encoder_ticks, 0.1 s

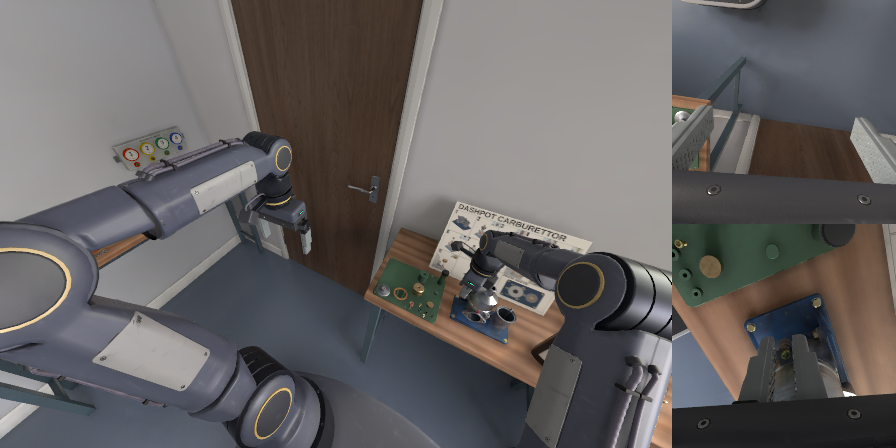R joints -16 51 -17 77 -8 55 120, 570 -167 95, 0 0 -100, 93 -36 1, 13. L joints -7 -7 -8 102 -21 86 1, 331 315 338, 0 0 -100, 0 100 0, 110. Torso joints 525. Base. Camera 47 37 742, 66 32 -68, 44 -90 0
1871,2631,1853,2920,1953,2673,3419,13,1967,1966,1963,3206,1808,3022,2063,110,525,0,0,2048

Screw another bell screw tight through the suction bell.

1869,2623,1854,2917,1950,2685,3409,13,1967,1965,1963,3206,1808,3022,2063,110,525,0,0,2048
